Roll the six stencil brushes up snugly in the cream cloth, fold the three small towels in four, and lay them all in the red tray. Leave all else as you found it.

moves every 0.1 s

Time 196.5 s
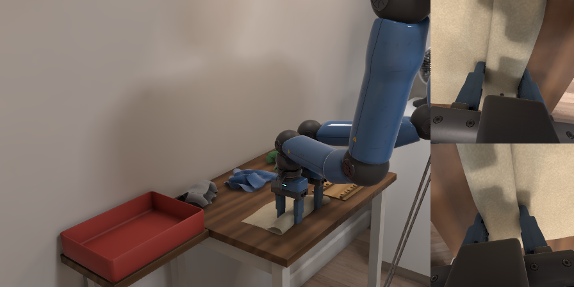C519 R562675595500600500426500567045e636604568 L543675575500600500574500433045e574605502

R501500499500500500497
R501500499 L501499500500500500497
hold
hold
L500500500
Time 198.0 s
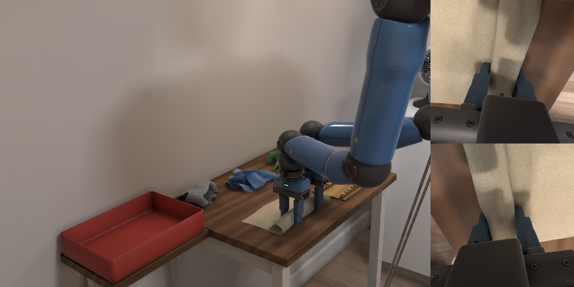C519 R563675594500600500426500567034e637604568 L544675574500600500574500433034e575605501

R501500499 L501501499
R502500499499500500497 L501501499500500500497
L501501499
R501501499500500500500 L501502499
hold
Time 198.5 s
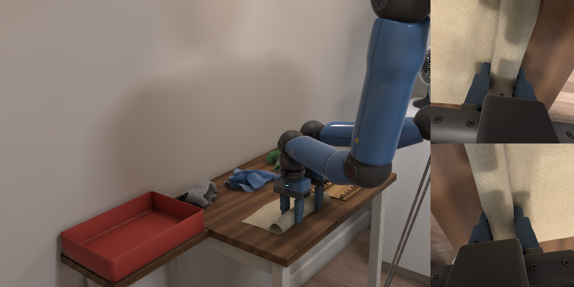C519 R563675594500600500426500567033e638604568 L545675574500600500574500433034e575605500

hold
R500501500500500500496 L500502500500500500496
R500501500500500500509 L500502500500500500509
R502501498500499500497 L502502498500499499509
L501502498500499500500
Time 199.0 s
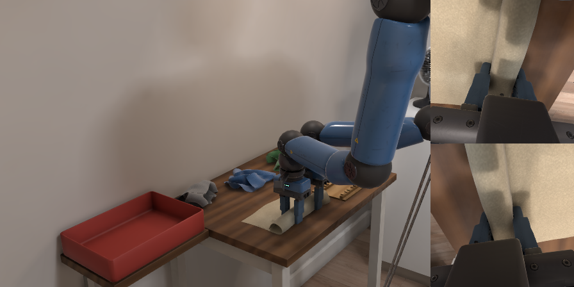C519 R563675594500600500426500567031e638605567 L545675574500600500574500433034e575605500

hold
hold
L500501500500500500497
R500501500 L500501499500500500509
L500502499500500500497
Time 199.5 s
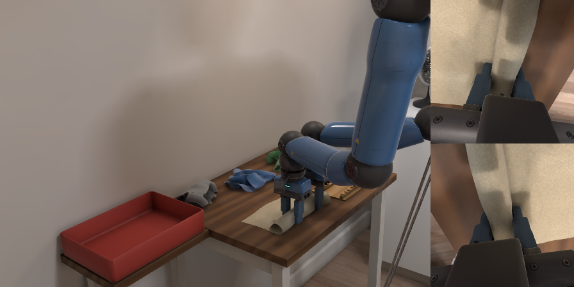C519 R563676593500600500425500567030e638605567 L545675573500600500574501433031e575605500

hold
hold
L500502500499500499509
L500502500499500500497
hold
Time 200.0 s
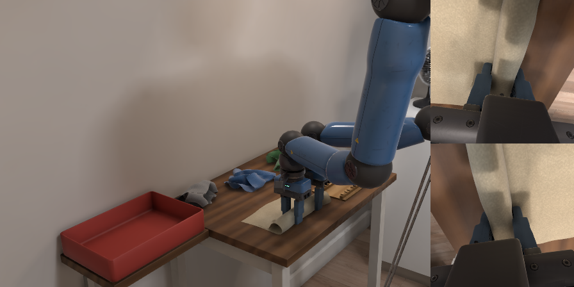C519 R563676593500600500425500567030e638605567 L545675573500600500574500433030e575605500

hold
L500502500500499500509
L500502500500499500509
hold
hold
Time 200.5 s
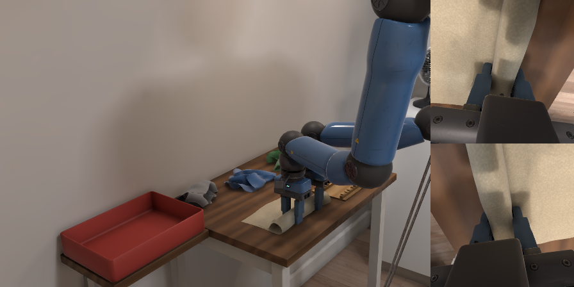C519 R563676593500600500425500567030e638605567 L545675573500600500575500434031e575605500

hold
hold
hold
hold
R500496500496500496500 L500498499497500496500
R501491499493500492500 L500493499493500492500
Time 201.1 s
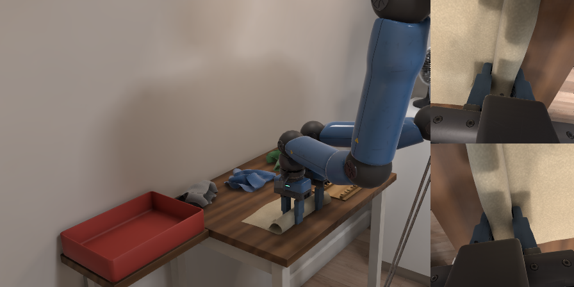C519 R564675593502600498426503567029e637604568 L545675573502600498575498434030e575605501

R500488500492500491500 L500490499492501491509
R501489499492501491497 L500489499492501491500
R502489498491501490500 L502489498490500491500
R503489497489500489500 L503489497489500490500
R503489497489500489500 L503489497489500489497
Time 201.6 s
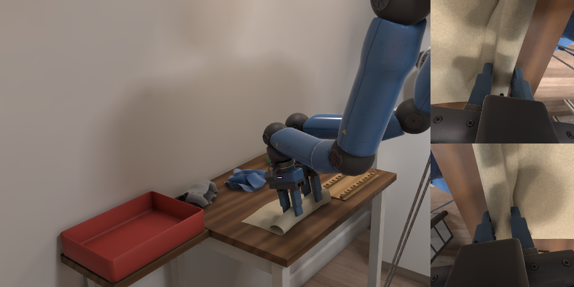C519 R564669592520596481429528564025e626600574 L546669572519596481571473436029e569601512

R503490497489500489497 L503491497489500488496
R503494497489500489500 L504495497489500489500
R504498497490500490497 L504498497490500490497
R503500497494500494500 L502499497494500494500
R501500499
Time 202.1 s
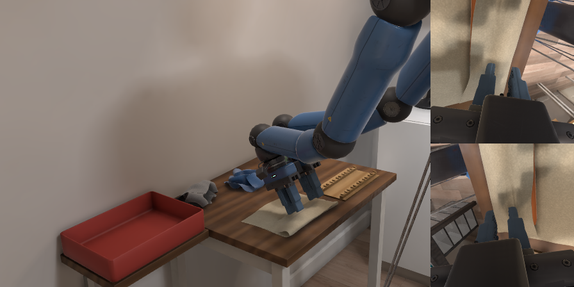C519 R566667591536586465436550558019e615594580 L548667571536587465565450442022e562596523

hold
hold
R502500497496500496500 L503499498496500496500
R504500496492500492500 L505498497492500492500
R503501498493500494500 L503500498493500493500
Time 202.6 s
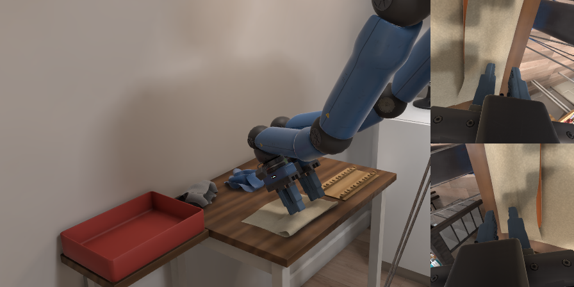C519 R567666590541581459439558554019e610591582 L549666569541582460561442446022e560593526

R502504498497500497500 L502504498496500496500
R502506498499500498500 L502506498498500498500
R502506497499500498500 L503506498499500499500
R502507498498500499500 L502507498499500499500
R501508499498500499500 L501508499499500499500
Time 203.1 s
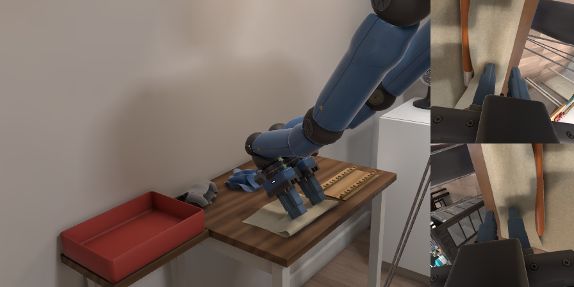C519 R568670589545577456442563551019e605586585 L550670569545577456558437449021e557589531

L500506500499500499500
R500504500
hold
hold
hold
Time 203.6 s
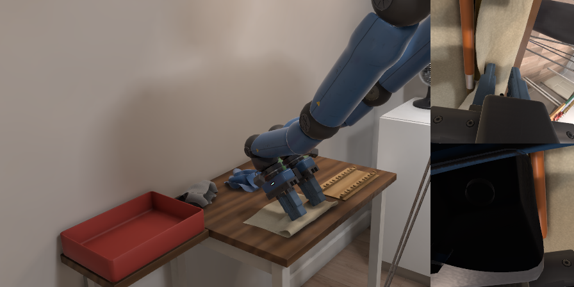C519 R568670589546577455442564550018e603584586 L550670569546577455558436449021e556588533

R500502500502500502507 L501500499501500502504
R500500501504500503512 L500497499503500504509
R500497501505499504500 L500494499503500504500
R500495500505499505524 L500493499504500504521
R499495501508500507500 L499494501507500507500
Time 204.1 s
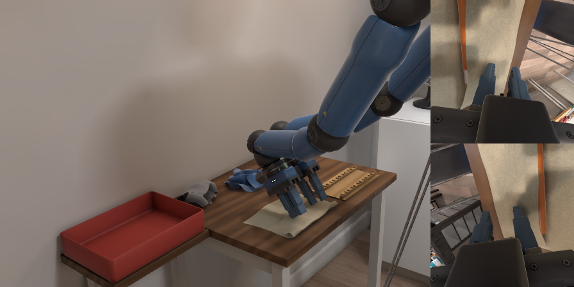C519 R568669589542581459439559553031e611591582 L549669569542581459561441447022e560594526

R499497502510500510517 L498495502510500510534
R498496503511500512500 L498496502511500511500
R498495503511500512513 L497496502511500512539
R497495502511500511500 L497495503511500512500
R497496503511500511512 L497495503511500511523
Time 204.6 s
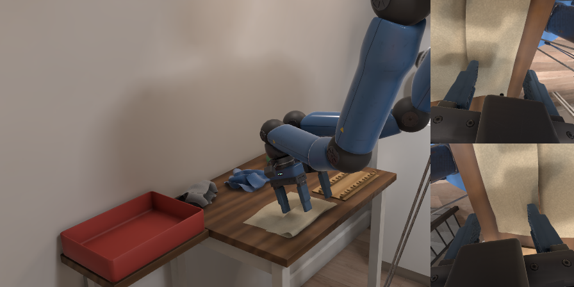C519 R566666591523595478429532563069e626600573 L548666570522595477571468437069e569602511

R496496503511500511500 L497496503511500511500
R497495503511500511513 L497496504511500511512
R497495503511500511500 L497496504511500511500
R497495503510500511500 L497496503510500511500
R498497502506500507500 L498497501506500507500
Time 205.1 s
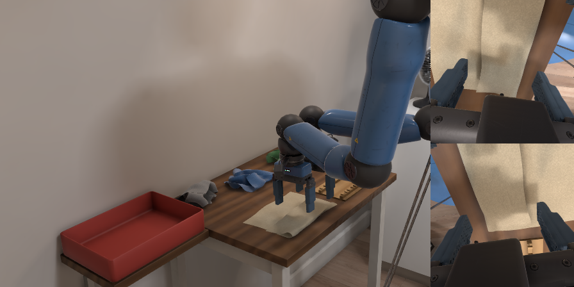C519 R565664592504600497426505567094e639605567 L546664572504600496574495433094e575605499

hold
hold
hold
hold
R502503499500499500500 L502503499500499500497
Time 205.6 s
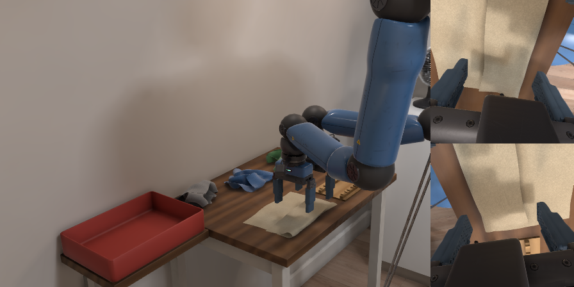C519 R564664593500600500426500567094e640605567 L546663572500600499574500433094e576606498

R503507499500499500495 L504507499500499500494
R503508499500499500500 L505509499501499500500
R503508500500498500493 L505509499501499500490
R503509500 L504509499500498500500
R503508499500499500500 L504508500
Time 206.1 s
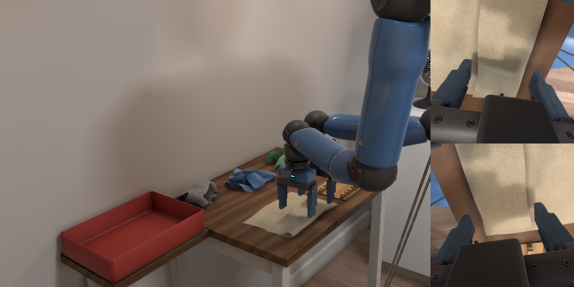C519 R566668593500600500424500565087e641605566 L548668572500600500576500435084e577606497

R502505499 L503505500
hold
hold
hold
R499500500 L500501500
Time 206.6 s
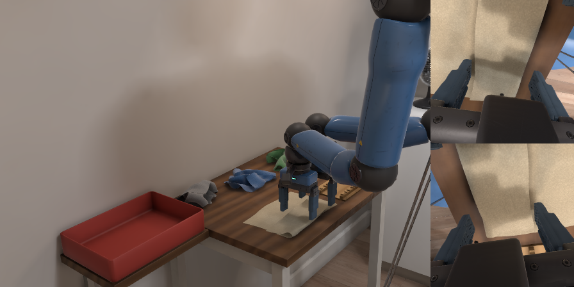C519 R566669592500600500423500564087e642605566 L549669572500600500577500436084e577606497

R499503500 L500503500
R500505500 L500505500
R500505500 L500505500
R500505500 L500505500
R500505500 L500505500
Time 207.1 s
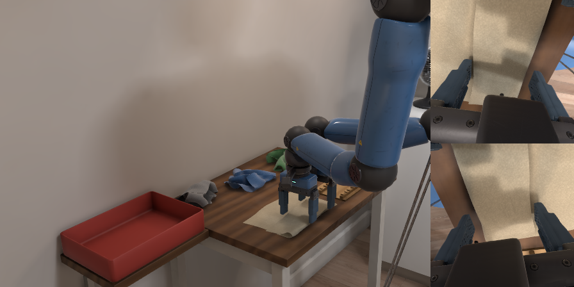C519 R566672592500600500423500564087e641605566 L549672572500600500577500436084e577606497

R500505500 L500506500501500499500
R500505500 L500506499
R499505500 L500505499
R500505500 L500505500
R500503500
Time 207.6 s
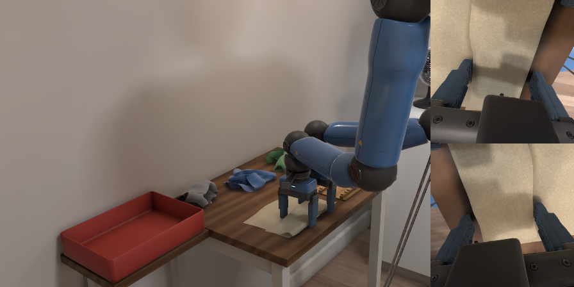C519 R566675592500600500423500564087e641605566 L549675572501600501576500436084e577606497

hold
R500500500
hold
R500500500500500500495 L500500500500500500496
hold
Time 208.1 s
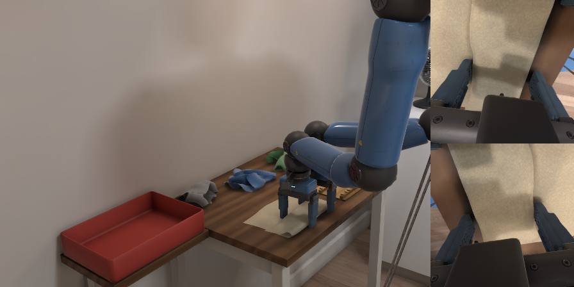C519 R566675592500600500423500564087e641605566 L549675572501600501577500436084e577606497

L500500500499500501500
R500500501500500500495 L500500501
L500501501499500500496
R500500500499500500497
R501500499 L501500499500500500496
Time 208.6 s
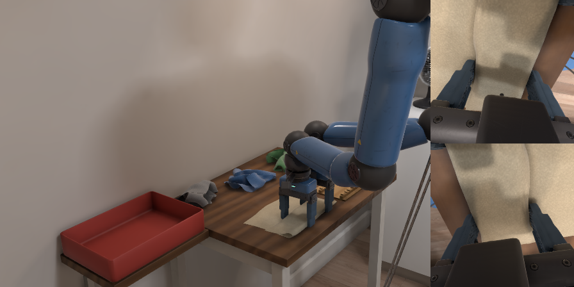C519 R566675593500600500423500564074e640605567 L549675572500600500577500436076e577606498

R501500499500499500497 L501500498
R501500498 L501500498500500500496
R502500498500500500497 L501499499
L502500499500500500496
R502499499500500500496 L502500499
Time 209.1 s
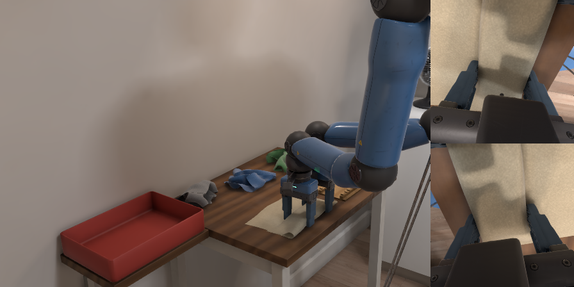C519 R566675592500600500423500564064e641605566 L549675571500600500577500436064e577606497

L501500498500500500496
R501500498500500500497 L501500498
R501500498 L501500499500500500496
R502500499500500500497 L501499499
R502500499 L501499499500500500496
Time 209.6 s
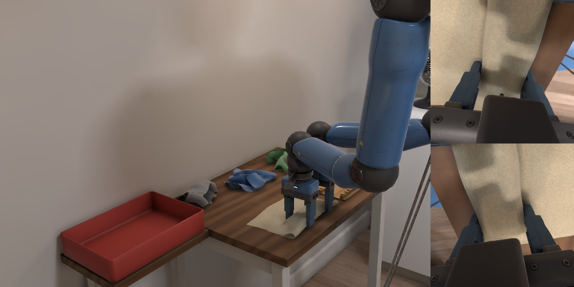C519 R567675591500600500423500564058e642605566 L550675570500600500577500436057e577606496

R501500499500500500496 L502500499
R501500499 L502500499500500500497
R501499499500500500497
R501499498 L501500498500500500497
R502500498500500500497
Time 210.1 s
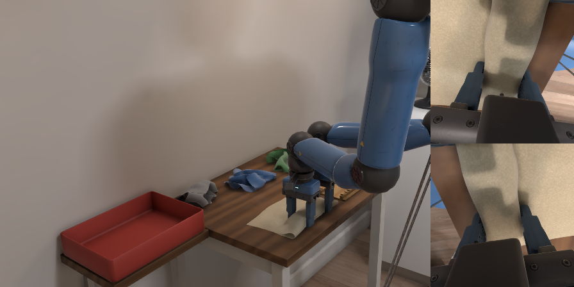C519 R568675591500600500423500564051e643606565 L551675570500600500577500436049e578606495

L502500498500500500496
R502500499500500500496
L501500499500500500496
R501500499500500500497 L500500500500500500497
hold
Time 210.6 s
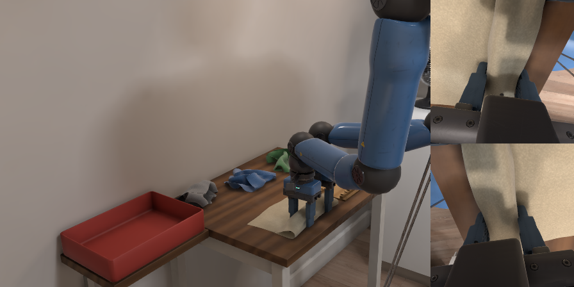C519 R569675590500600500423500564042e644606565 L551675569500600500577500436042e578606495

hold
hold
hold
hold
R500500500500500500503 L500500500500500500503
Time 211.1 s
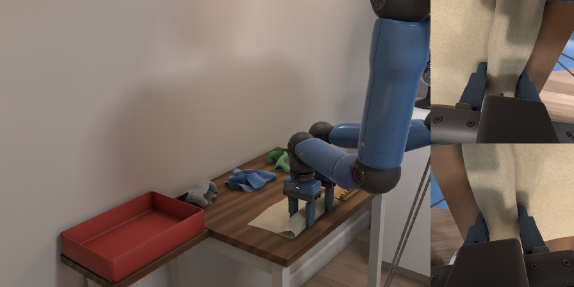C519 R569675590500600500423500564042e644606565 L551675569500600500577500436042e578606495

R500500500500500500497 L500500500500500500497
hold
R501499499 L501500499
hold
R502500499 L502499499500500500497
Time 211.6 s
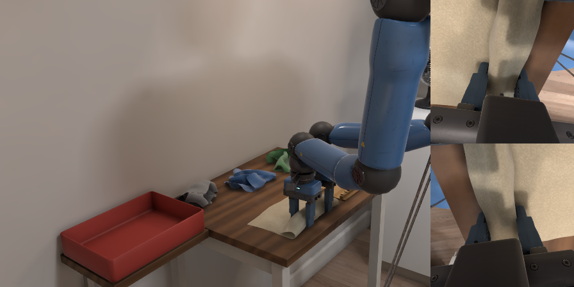C519 R569675590500600500423500564039e644606565 L551675569500600500577500436037e578606495

R502500499500500500497 L502499499
R501500499 L502500499500500500497
R501500499500500500497 L501500499
R501500499 L501499499
R501500499500500500497 L501499499500500500497
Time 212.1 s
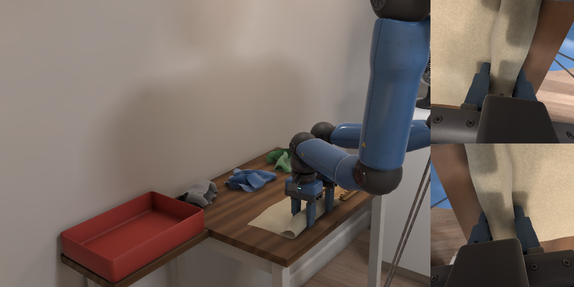C519 R570675589500600500423500564031e645606565 L552675568500600500577500436031e578606494

R501500499 L501500499
R501500499500500500497 L501500499500500500497
hold
R500500500500500500497 L500500500500500500497
R500500500 L500500500
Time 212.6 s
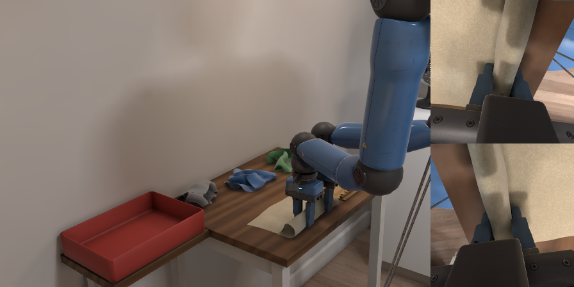C519 R570675589500600500423500564027e645606565 L553675568500600500577500436027e579606493

hold
hold
hold
hold
R500500500 L500498500500500500507
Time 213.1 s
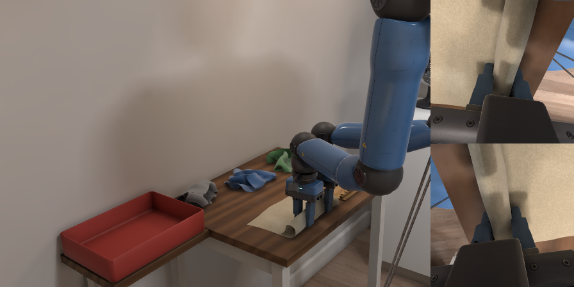C519 R570675589500600500423500564027e645606565 L553675568500600500577500436027e579606493

R500500500500500500497 L500496500500500500513
L500494500
L499491500500500500516
L498483499
L498474499
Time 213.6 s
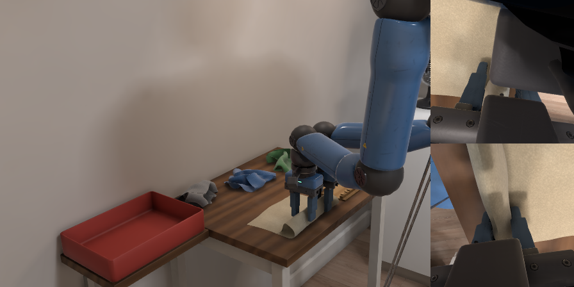C519 R570675589500600500423500564026e645606564 L552669568500600500577500436042e579606493

L497471499
L496474499500499500505
L494484501500493500500
L493493503500487500500
L491498505500484500500
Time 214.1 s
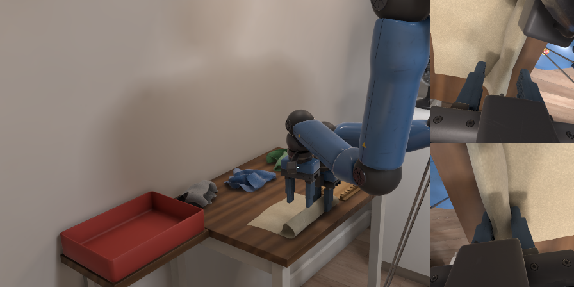C519 R570675589500600500423500564026e645606564 L549659568500600500585500447047e578606494

L490499506500484500505
L489499506500484500500
L489499505500483500500
L489498507500483500500
L489499507500484500505
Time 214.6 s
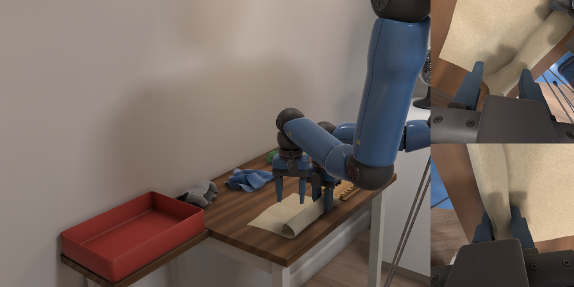C519 R570675589500600500423500564026e645606564 L543659572500600500597500476057e575605498

L488499507500484500500
L488499507500484500500
L489499507500484500500
L489499508500484500505
L489499507500484500500
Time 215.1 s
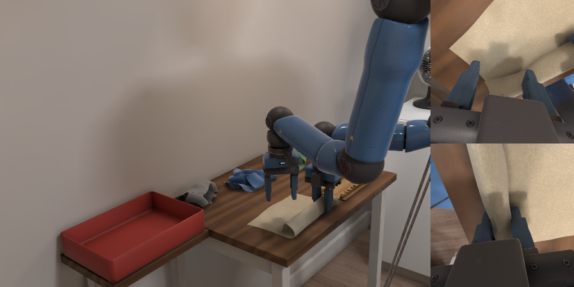C519 R570675589500600500423500564026e645606564 L537658576500600500600500504062e572604504

L490499507500484500500
L492501507500484500500
L493504508500484500503
L493505508500484500500
L493506507500484500500
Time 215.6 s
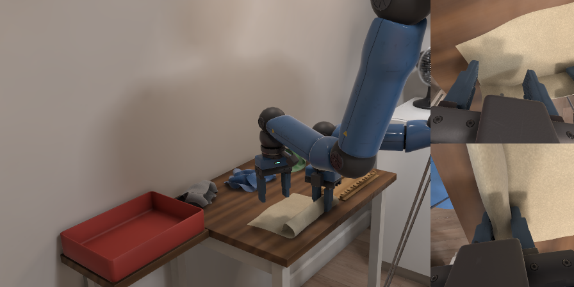C519 R570675589500600500423500564026e645606564 L533660580500600500594500534065e569602509

L493506507500483501500
L493507507500483501500
L494507507500484500500
L494508507501484500504
L494508507500484500500
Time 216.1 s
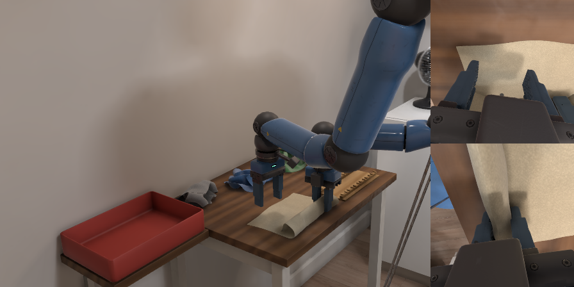C519 R570675589500600500423500564026e645606564 L529665584500600500577500564065e566601513

L494508507500484500505
L494509507500484500500
L494509507500485500500
L497505504500491500500
L499501501
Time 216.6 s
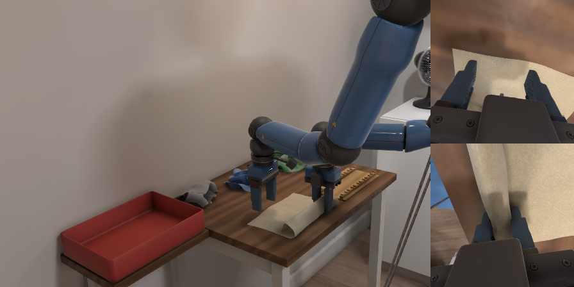C519 R570675589500600500423500564026e645606564 L526668587500600499560500580070e564598518

hold
hold
hold
L500504500
L500509500501500500500
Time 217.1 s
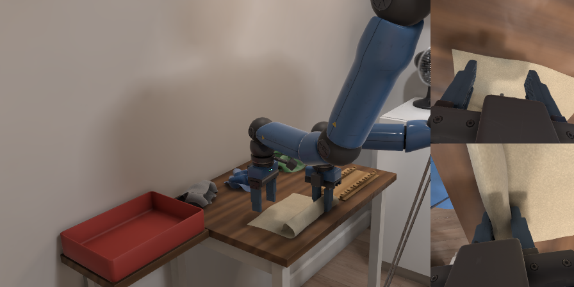C519 R570675589500600500423500564026e645606564 L526670587500600500560500580070e564598518

L499511501
L499511500
L499510501
L500510500
hold
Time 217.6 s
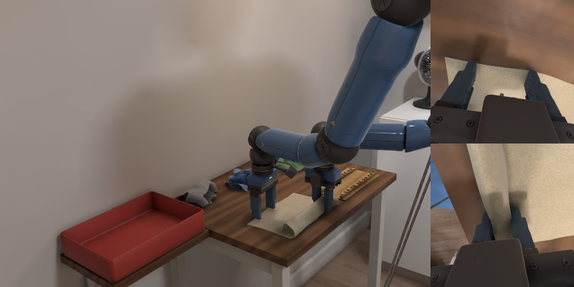C519 R570675589500600500423500564026e645606564 L526675587500600500560500580070e563598519

L500501500
hold
hold
L500501500
L500502500
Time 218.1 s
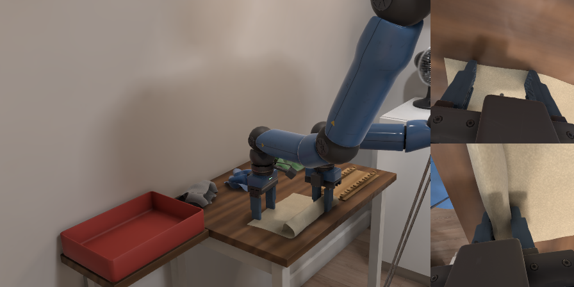C519 R570675589500600500423500564026e645606564 L526676587500600500560500580070e563598519

L500503500
hold
hold
L500502500
L500502500500500500495
L501502499
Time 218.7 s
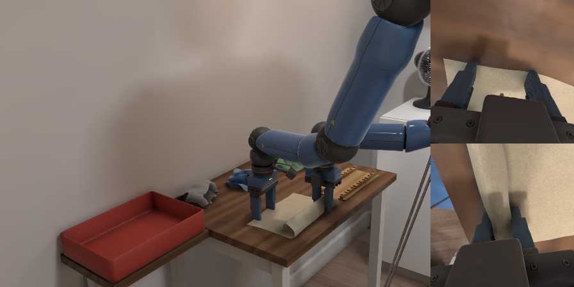C519 R570675589500600500423500564026e645606564 L526676587500600500559500580070e563597519

L501502499500500500494
L502503499
L502503499500500500494
L502502498
L502503498500500500494
